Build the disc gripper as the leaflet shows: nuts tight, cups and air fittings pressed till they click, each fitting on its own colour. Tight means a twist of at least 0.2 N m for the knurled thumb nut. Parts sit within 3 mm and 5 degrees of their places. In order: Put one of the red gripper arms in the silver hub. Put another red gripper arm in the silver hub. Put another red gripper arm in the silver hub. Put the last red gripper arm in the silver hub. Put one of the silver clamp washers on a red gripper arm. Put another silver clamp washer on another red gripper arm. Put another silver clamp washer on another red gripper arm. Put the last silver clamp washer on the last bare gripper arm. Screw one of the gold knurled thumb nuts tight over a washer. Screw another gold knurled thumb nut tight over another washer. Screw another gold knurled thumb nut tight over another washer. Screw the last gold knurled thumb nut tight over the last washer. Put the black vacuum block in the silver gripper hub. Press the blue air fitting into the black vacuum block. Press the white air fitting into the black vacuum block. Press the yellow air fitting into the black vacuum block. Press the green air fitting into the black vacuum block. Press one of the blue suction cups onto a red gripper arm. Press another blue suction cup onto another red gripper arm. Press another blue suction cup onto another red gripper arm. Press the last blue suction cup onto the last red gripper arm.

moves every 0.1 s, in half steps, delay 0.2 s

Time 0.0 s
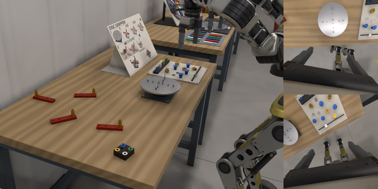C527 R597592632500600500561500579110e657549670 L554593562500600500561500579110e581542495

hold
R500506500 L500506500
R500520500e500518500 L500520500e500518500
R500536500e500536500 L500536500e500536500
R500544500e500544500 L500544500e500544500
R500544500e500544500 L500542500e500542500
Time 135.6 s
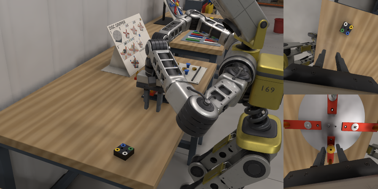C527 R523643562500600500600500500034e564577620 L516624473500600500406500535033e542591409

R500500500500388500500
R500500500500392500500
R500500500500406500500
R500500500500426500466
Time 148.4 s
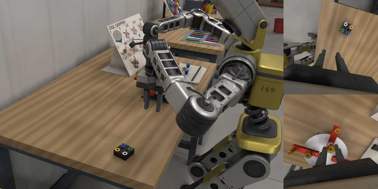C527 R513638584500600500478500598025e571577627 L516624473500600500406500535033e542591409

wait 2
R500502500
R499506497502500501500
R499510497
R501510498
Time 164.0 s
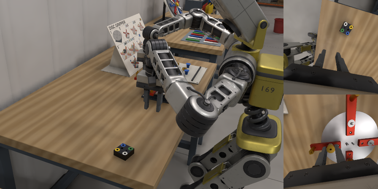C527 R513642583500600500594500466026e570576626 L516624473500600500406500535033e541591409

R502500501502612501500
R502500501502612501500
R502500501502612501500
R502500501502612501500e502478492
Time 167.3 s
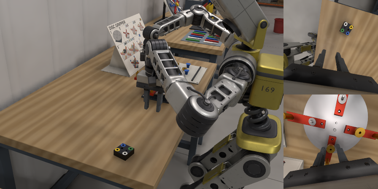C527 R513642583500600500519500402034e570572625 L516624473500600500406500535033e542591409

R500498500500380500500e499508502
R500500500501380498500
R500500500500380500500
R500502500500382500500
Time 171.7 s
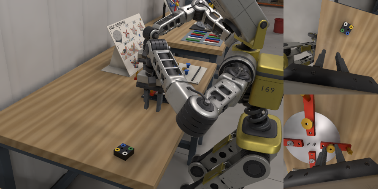C527 R513642583500600500401500514025e571564620 L516624473500600500406500535033e541591409

R500500500500538500509
R500500500
hold
hold
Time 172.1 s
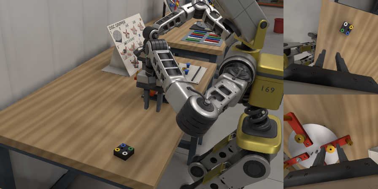C527 R513642583500600500416500554034e571562619 L516624473500600500406500535033e542591409

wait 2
R500500500500472500500
R500500500500438500500
R500500500500412500500
R500500500500398500500e500514509
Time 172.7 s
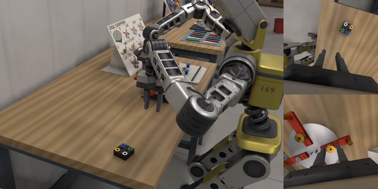C527 R513642583500600500412500547034e571562619 L516624473500600500406500535033e542591409

R500500500500390500500
R500500500500388500500
R500500500500388500500
R500500500500388500500
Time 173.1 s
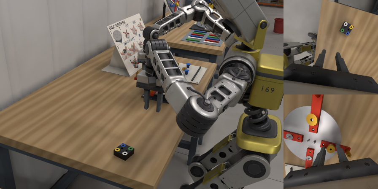C527 R513642583500600500403500476034e571566621 L516624473500600500406500535033e542591409

R500500500500388500500
R500500500500390500500
R500500500500390500500e498510504
R500502500501388498500
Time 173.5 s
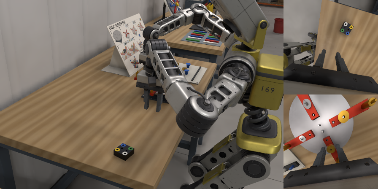C527 R513642583500600500453500412034e570571624 L516624473500600500406500535033e542591409

R500500500500388500500
R500500500500388500500
R500500500500388500500
R500500500500388500500
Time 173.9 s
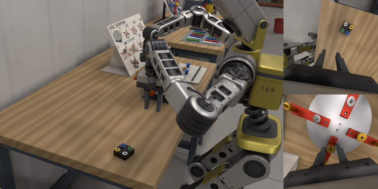C527 R513642583500600500534500406034e570574625 L516624473500600500406500535033e542591409

R500500500500388500500e501506503
R500500500500388500500
R500500500501388498500
R500502500501388498500
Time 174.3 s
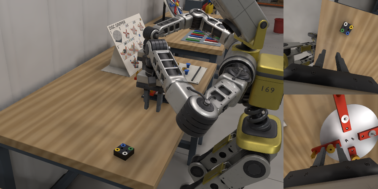C527 R513643583500600500593500462034e570576626 L516624473500600500406500535033e542591409

R500500500500388500500
R500500500500392500500
R500500500501406498500e498502499
R500500500501426498466
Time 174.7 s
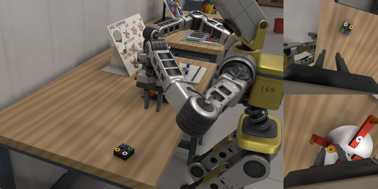C527 R513642583500600501590500544034e570579627 L516624473500600500406500535033e541591409

R500500500500458500500
hold
R500500500500498500500
R500500500500504500500
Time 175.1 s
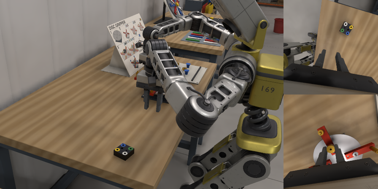C527 R513642583500600501554499584024e570580627 L516624473500600500406500535033e542591409

R500500500500526500500
R502500501500552500500
R502500501500578500500
R500500500500598500500
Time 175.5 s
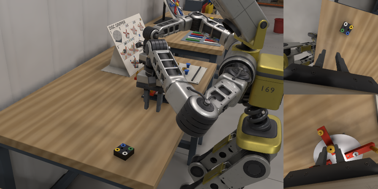C527 R513642583500600501560499580024e570580627 L516624473500600500406500535033e542591409

R500502500499608502500e502484496
R500502500499610502500
R502502501500610500500
R502500501500610500500
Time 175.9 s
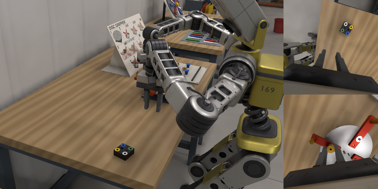C527 R513642583500600501597500524024e570578627 L516624473500600500406500535033e542591409

R502500501500610500500
R500500500500610500500
R500502500502610501500e502486496
R500502500502610501500
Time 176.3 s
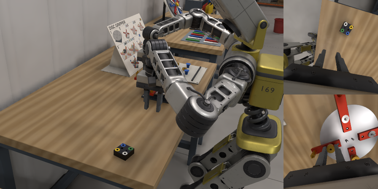C527 R513642583500600500584500446024e570576626 L516624473500600500406500535033e541591409

R502500501502610501500
R502500501502610501500e502480492
R502500501502610501500
R500502500502610501500
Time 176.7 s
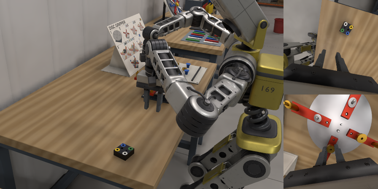C527 R513643583500600500517500401024e570574625 L516624473500600500406500535033e542591409

R500502500502610501500
R502502501502610501500
R502502501502610501500e500474487
R502500501500610500500
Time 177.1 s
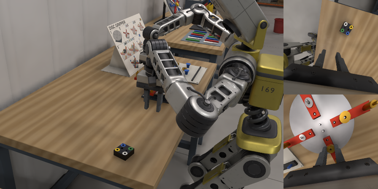C527 R513643583500600500439500421024e570570624 L516624473500600500406500535033e541591409

R500502500500610500500
R500502500500606500500
R500500500500586500500
R502500501500562500500
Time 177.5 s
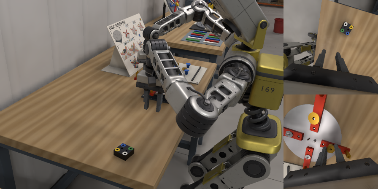C527 R513643583500600500401500490024e571565621 L516624473500600500406500535033e541591409

R502500501500536500500
hold
hold
hold
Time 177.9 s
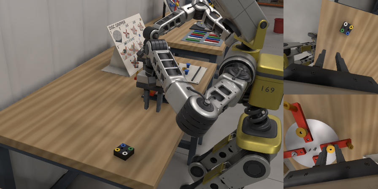C527 R513643583499600500406499535025e571563620 L516624473500600500406500535033e542591409

hold
R500500500500522500500
R500500500500542500500
R500500500500546500500
R500500500500540500500
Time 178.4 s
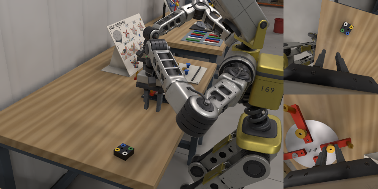C527 R513643583500600500409499541026e571563619 L516624473500600500406500535033e542591409

R500500500500526500500
hold
hold
hold
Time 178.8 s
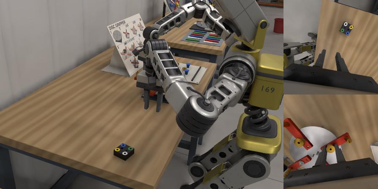C527 R513643583500600501424499565026e571561618 L516624473500600500406500535033e542591409

hold
R500500500500520500500
R501502498498540499500e499458462
R501502498500544500500e497428425
R500500500502540501500e497434416
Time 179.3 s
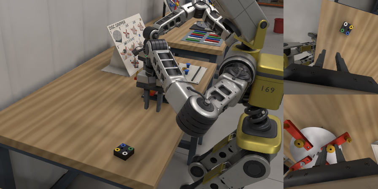C527 R513643583500600501428500569026e571561618 L516624473500600500406500535033e542591409

R502500501500524500500e499464448
R502500501500508500500
hold
hold
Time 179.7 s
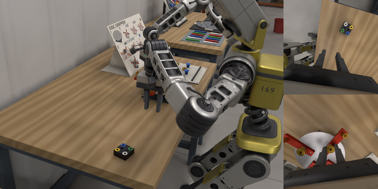C527 R513643583500600500448500586025e570549604 L516625473500600500406500535033e541591409

hold
R502500501500502500511
hold
hold
hold
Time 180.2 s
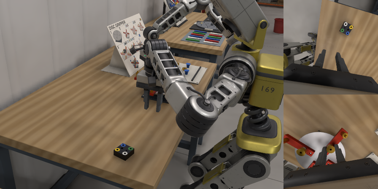C527 R513643583500600500449500586035e570549604 L516624473500600500406500535033e542591409

R499494502
R501482503500498500500
R504474509500492500500
R510472521500484500500
R521480539500474500503
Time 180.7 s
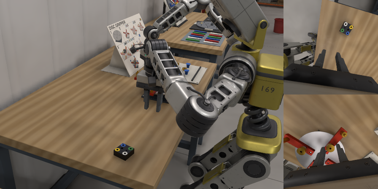C527 R514641584500600500449500586035e571548604 L516624473500600500406500535033e542591409

R529490559500460500500e538510562
R538502575501448498500e548532591
R546510590501438498500e560552608
R549512598500432500500e571566607
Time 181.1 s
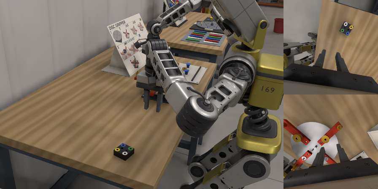C527 R518637592500600500433500574038e578547612 L516624473500600500406500535033e542591409

R550512601500432500500e577576597
R550514601500432500500e578580581
R550514601501430498500e577580565
R550516601501430498500e573580550
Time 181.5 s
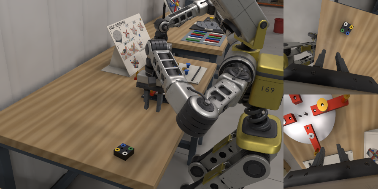C527 R528639612500600500406500534038e593561635 L516624473500600500406500535033e542591409

R550514601500432500500e572566536
R552514602500432500500
R552514602500430500500
R550514601501430498500
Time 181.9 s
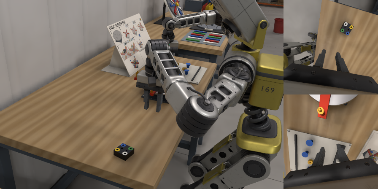C527 R539642635500600500401500483038e609577647 L516624473500600500406500535033e542591409

R548512600502430501500
R548514596502432501500
R546514590500436500500
R538510580501444498500
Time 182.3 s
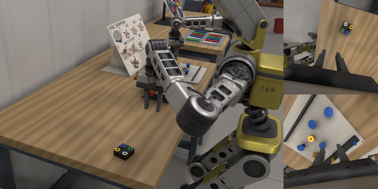C527 R549645657500600500423500437038e621584649 L516624473500600500406500535033e542591409

R529508562501456498500
R521510539502470501500
R510514521502484501500
R504514509
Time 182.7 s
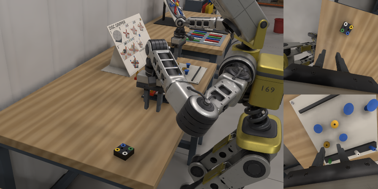C527 R558647674501600500455500411038e625587649 L516624473500600500406500535033e542591409

hold
R500502500500500500500
hold
hold
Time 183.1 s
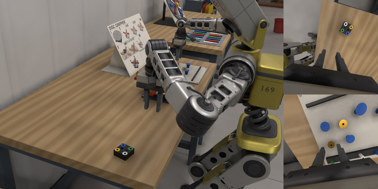C527 R560650677500600500461500408038e626588649 L516624473500600500406500535033e542591409

hold
R497508501500504500500
R496518500500506500500e491494500
R496532500499506502500
R497538501499504502500
R500536500
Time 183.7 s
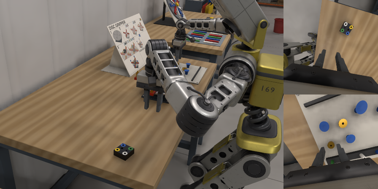C527 R559652677500600500459500409038e625587649 L516624473500600500406500535033e542591409

R498522499500500500494e497510501
R500510500e499512502
hold
hold
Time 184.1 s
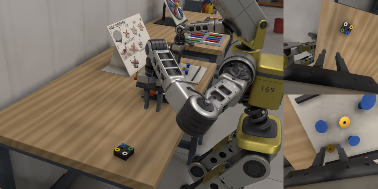C527 R558659677500600500458500409037e624589650 L516624473500600500406500535033e542591409

R500500500500500500468
hold
hold
hold
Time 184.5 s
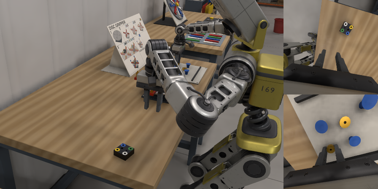C527 R559659677500600500457500409025e624590650 L516624473500600500406500535033e542591409

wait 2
R500486500
R498472499
R499460493500494500500
R496456485500482500500
R495464466500462500500
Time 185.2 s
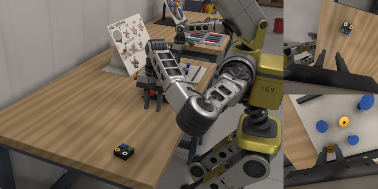C527 R559656677500600500458500409025e624589650 L516624473500600500406500535033e542591409

R493476452500444500500
R491482442500434500500
R489480436500428500500
R490480435500426500500
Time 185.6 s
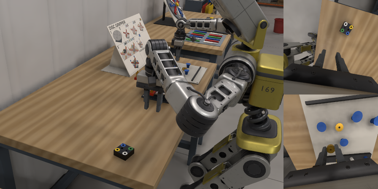C527 R558649670500600500483500401025e627588649 L516624473500600500406500535033e542591409

R493482434498426499500
R490482435498426499500e494488499
R490480435500426500500e494486499
R490480435500426500500e489486499
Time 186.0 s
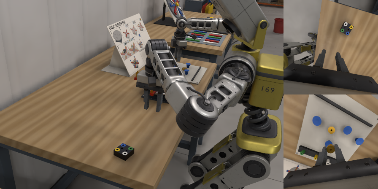C527 R556645656500600500537500407025e628588649 L516624473500600500406500535033e541591409

R490482435500426500500
R490480435498426499500
R490480435498426499500
R490480435500426500500
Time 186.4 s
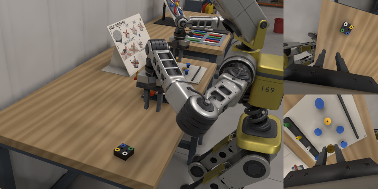C527 R554640642500600500581501441025e626585649 L516624473500600500406500535033e541591409

R490482435500426500500
R490482435500424500500
R490482435500424500500e467478495
R490482435498426499500e465478494
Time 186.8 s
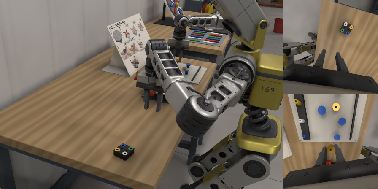C527 R552636628500600500600500493025e621583649 L516624473500600500406500535033e541591409

R490482435498426499500e463480493
R490488435500426500500e460482491
R490494435500426500500e458482490
R492500436500426500500e455484487
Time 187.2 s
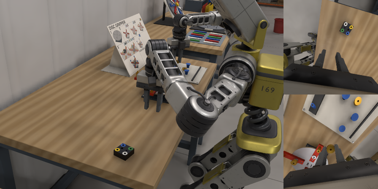C527 R550632613500600500587500548025e613579648 L516624473500600500406500535033e542591409

R490500435500426500500
R490502435498426499500
R490506435498426499500
R490508435500426500500
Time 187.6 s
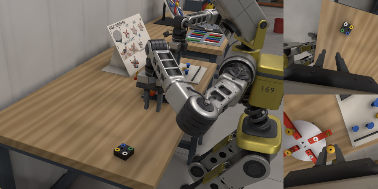C527 R548632599500600501548499588025e603575645 L516624473500600500406500535033e542591409

R490508435500426500500e445492475
R490508435500426500500e446492473
R491508437498428499500e447498471
R491512446498438499500e453502474
